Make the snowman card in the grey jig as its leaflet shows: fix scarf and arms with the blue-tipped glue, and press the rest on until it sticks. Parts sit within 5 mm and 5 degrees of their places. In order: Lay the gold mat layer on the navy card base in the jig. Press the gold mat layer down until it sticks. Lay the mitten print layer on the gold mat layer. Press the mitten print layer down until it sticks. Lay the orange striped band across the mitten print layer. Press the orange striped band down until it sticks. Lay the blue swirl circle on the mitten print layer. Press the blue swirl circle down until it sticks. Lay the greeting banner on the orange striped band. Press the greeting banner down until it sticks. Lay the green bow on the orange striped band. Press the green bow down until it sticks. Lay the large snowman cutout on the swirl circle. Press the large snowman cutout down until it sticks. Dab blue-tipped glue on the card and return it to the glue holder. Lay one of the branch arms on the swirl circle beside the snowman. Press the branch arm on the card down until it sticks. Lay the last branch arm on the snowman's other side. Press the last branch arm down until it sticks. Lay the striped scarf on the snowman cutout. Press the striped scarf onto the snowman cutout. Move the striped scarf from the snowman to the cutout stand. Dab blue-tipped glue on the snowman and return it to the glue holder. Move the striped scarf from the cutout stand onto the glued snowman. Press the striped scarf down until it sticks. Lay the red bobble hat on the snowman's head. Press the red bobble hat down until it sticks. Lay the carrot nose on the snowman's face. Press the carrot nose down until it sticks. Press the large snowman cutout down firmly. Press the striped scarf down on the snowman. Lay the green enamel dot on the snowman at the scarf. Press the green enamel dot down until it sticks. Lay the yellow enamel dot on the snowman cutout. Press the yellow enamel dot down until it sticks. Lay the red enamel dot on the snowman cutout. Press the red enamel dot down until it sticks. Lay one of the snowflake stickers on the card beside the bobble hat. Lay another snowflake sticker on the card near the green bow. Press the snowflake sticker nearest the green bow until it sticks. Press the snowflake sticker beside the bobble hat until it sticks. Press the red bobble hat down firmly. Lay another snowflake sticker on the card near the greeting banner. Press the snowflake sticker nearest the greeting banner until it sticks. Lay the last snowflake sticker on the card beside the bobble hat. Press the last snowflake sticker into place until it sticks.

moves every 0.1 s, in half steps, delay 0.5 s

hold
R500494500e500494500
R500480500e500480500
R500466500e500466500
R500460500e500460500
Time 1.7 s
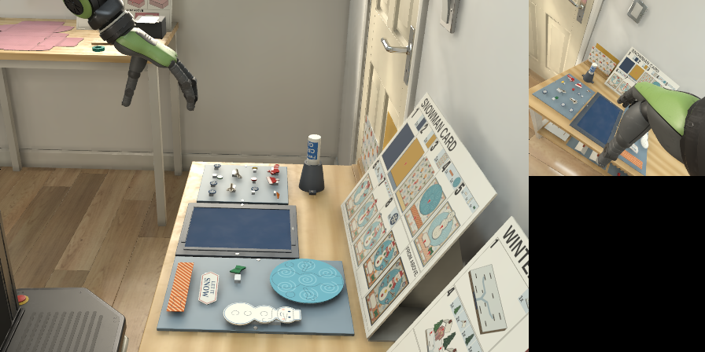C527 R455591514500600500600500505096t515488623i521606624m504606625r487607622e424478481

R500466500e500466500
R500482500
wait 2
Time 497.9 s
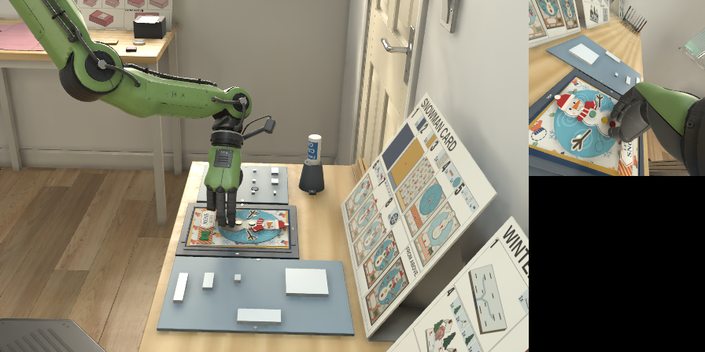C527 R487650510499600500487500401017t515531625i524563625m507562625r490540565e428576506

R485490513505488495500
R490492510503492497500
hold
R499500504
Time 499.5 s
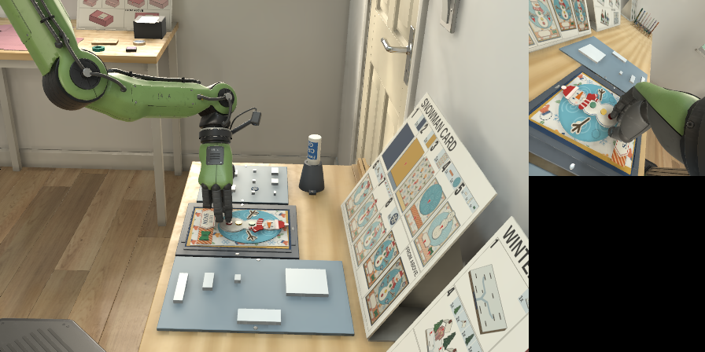C527 R485650513504600505498505400017t515531625i523562625m507563625r490540566e422578501

hold
hold
hold
Ri500503501
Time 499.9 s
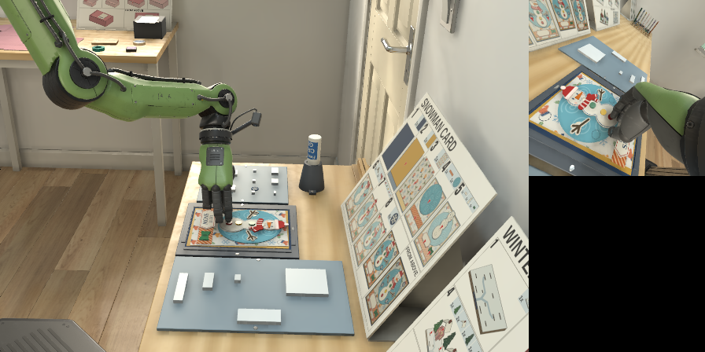C527 R485650513504600505498505400016t515531625i524561625m507563625r490540566e422578501

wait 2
R492490507500502500500t500496500i501508501m500504500
R483476513498508500500i501509501
R467476519496518501500i500505500
R456488525495526505500i500499500
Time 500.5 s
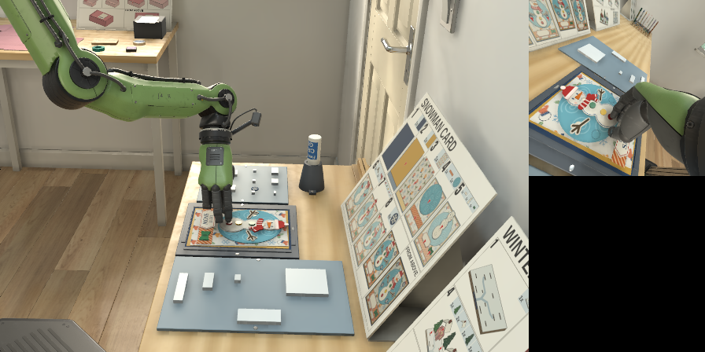C527 R485650513504600505498505400016t515531625i524561625m507563625r490540566e422578501

R455496527494526507500
R467500521494520507500i500498500
R481502512497512505500
hold
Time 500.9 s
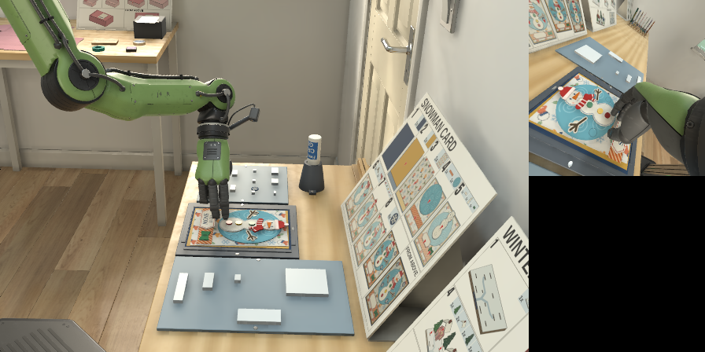C527 R483647515505600504494504400025t515527625i524569626m507566625r490540566e421578500

hold
B500500501
B500500511
B500500528
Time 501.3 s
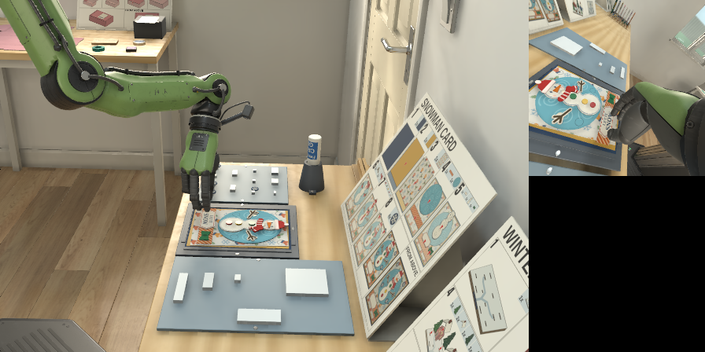C527 R475646519501600500478500402025t515527625i524567626m507566625r490540566e420580505

R501498502 B500500546
B500500557
B500500559
B500500551
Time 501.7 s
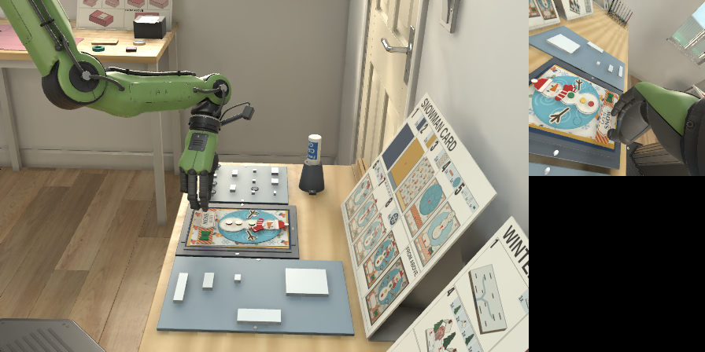C527 R474646519500600500477500403025t515527625i524567626m507566625r490540566e420580506

R498500499 B500500535
hold
R499502497
hold
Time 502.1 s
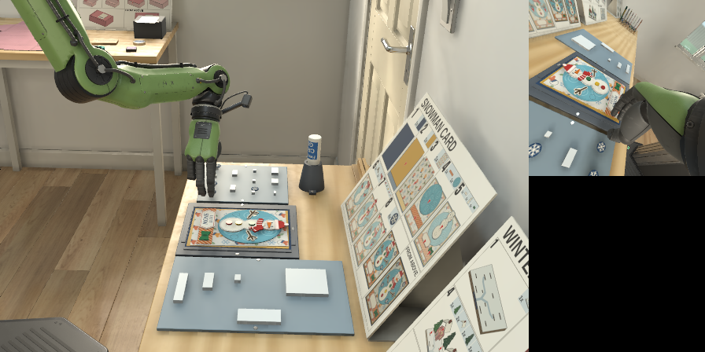C527 R476646537500600500490500400025t515527625i524567626m507566625r490540566e423580515

hold
hold
hold
hold
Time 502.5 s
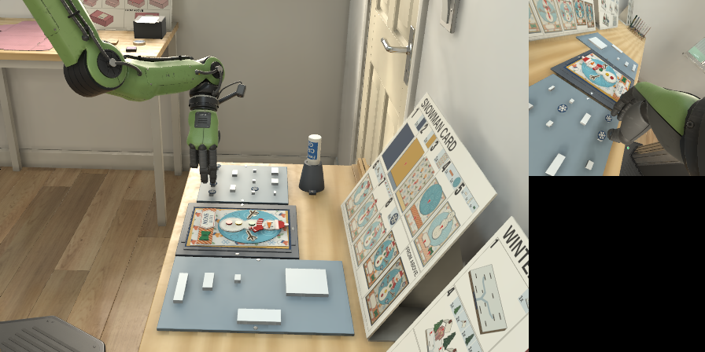C527 R475646549500600500499500400025t515527625i524567626m507566625r490540566e425580524

hold
hold
R504510486500496500500
R510522474500492500500
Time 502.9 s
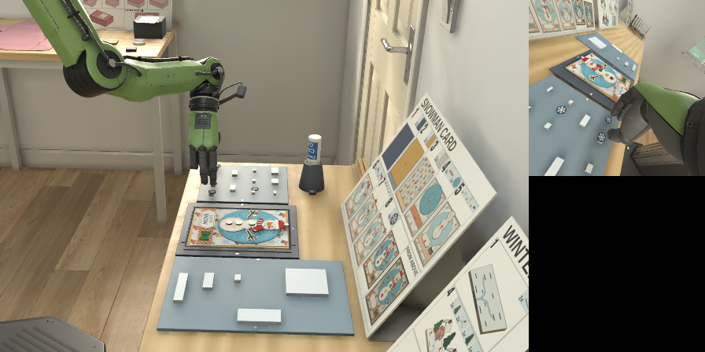C527 R475646548500600500499500400025t515527625i524567626m507566625r490540566e425580523

R509528476
R505526489
R501522498501500503500
R500516500
hold
R500502500
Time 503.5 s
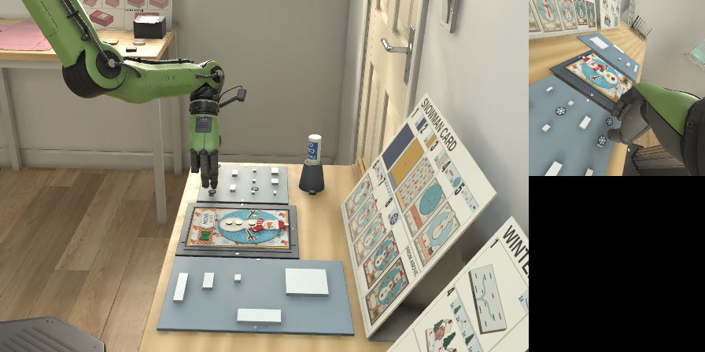C527 R476648546500600500501500400025t515527625i524567626m507566625r490540566e425580522

hold
hold
Rt500505500i500495500m500495500
Rt500506500i500494500
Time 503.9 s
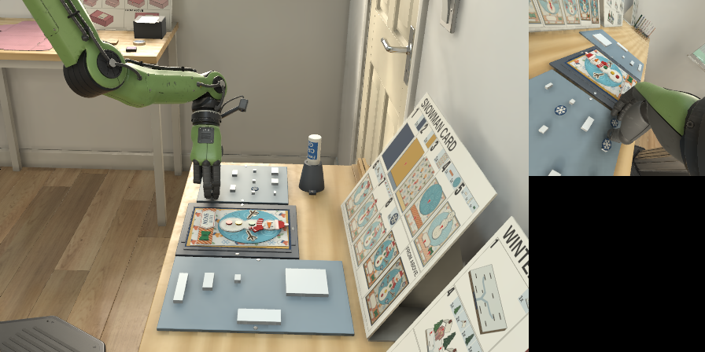C527 R476653544499600500502500400025t515527625i524567626m507566625r490540566e425580523

Ri500493500m500494500
Rt500505500i500493500m500494500
Rt500505500i500493500m500494500
Rt500503500i499492500m500494500
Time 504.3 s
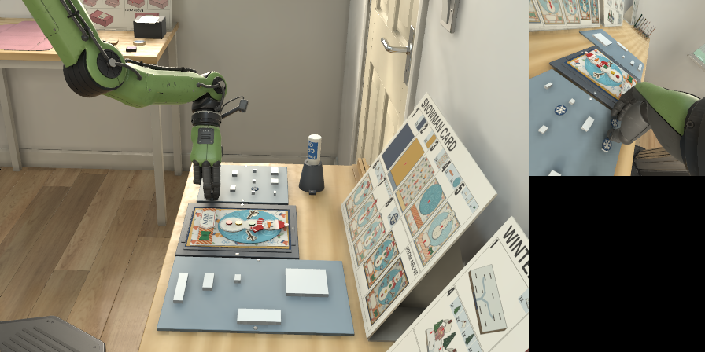C527 R476653544499600500502500400025t515527625i524567626m507566625r490540566e425580523

Rt500504499i499496499m499498499
Rt501509497i499496498m499497498r500500498
Ri499496497r500500497
R498498504t501511497i499494498m500495498
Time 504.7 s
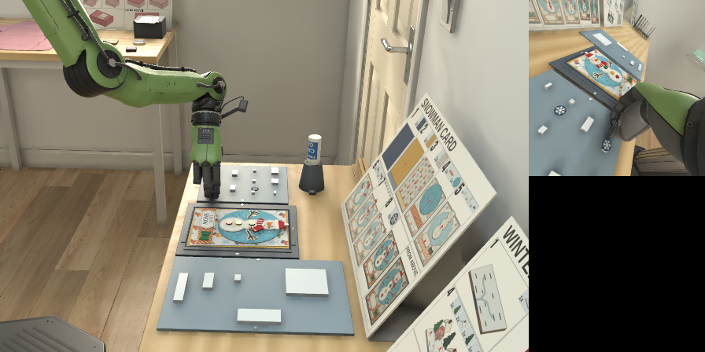C527 R476653544499600500502500400012t515533625i524560626m507559626r490540566e425580523

R499490502i499493498r500500497
R499482502499500497500
R499478502r500500497
R497476501500498496500
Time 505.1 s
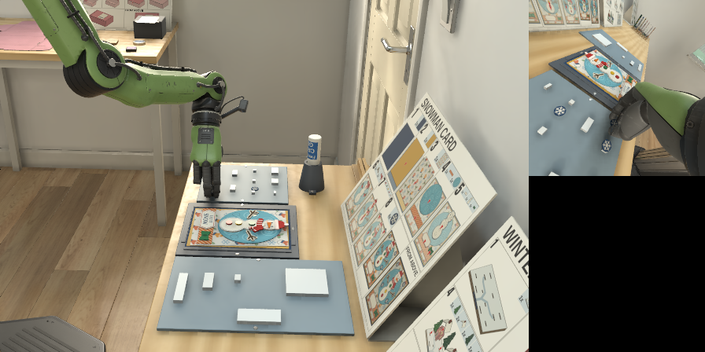C527 R477653544499600500502500400010t515533625i524558626m506557626r490540565e425580523

R500474500i498493498r500501497
R500482500
R500492500500498500500
hold
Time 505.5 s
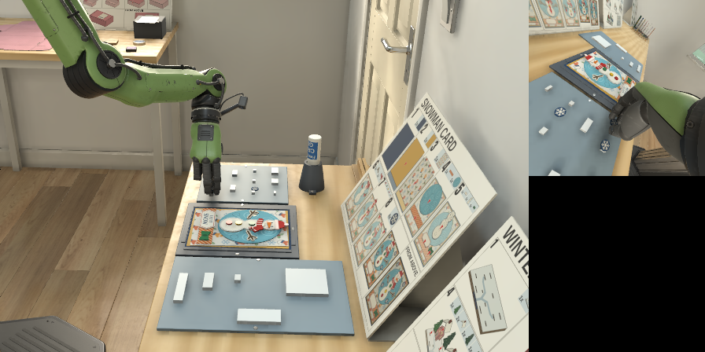C527 R476650544500600500502500400009t515534625i525558626m506557626r490540561e425580522

Rt502510497r500501499
B501500499
B506500492
B515500477
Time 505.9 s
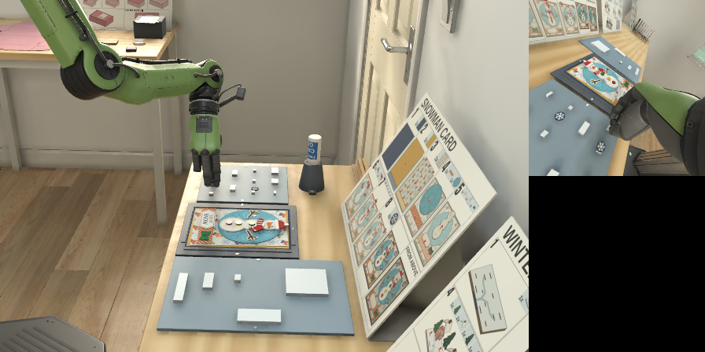C527 R476646544502600500503499400009t515534625i525558626m506557626r490541558e425580519

B527499460
B537498445
R504502501 B545498436
B549497430
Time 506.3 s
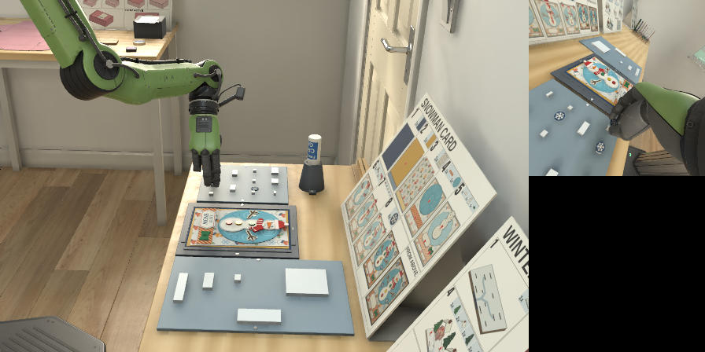C527 R477646544502600500504500400009t515534625i525558626m506557626r490542557e425580519

R501500498500502500500 B550497428
B547497431
B542498439
R498500500 B534498450
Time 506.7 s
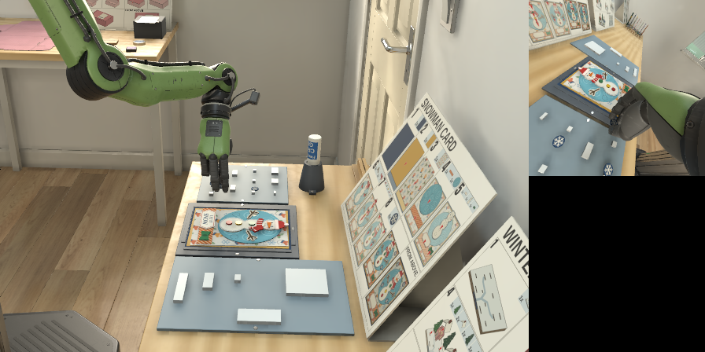C527 R483646537502600499491500400009t515534625i525558626m506557626r490542557e428580518

B524499465
B513500482
R498498500
hold
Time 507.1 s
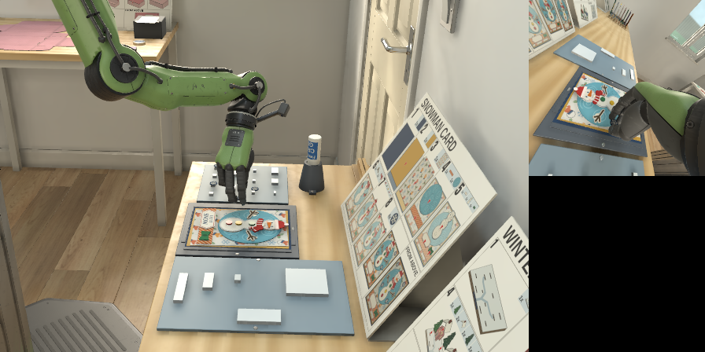C527 R493646524502600499471499404009t515534625i525558626m506557626r490542557e435580517

hold
hold
hold
hold
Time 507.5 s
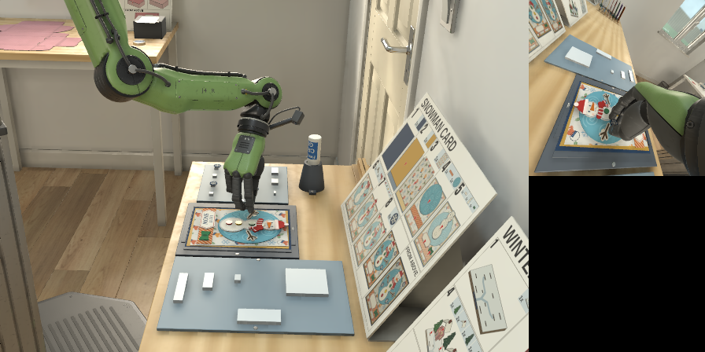C527 R497647518501600499463499407009t515534625i525558626m506557626r490542557e439580516

hold
hold
R512498482500492496500
R527496461500482492500
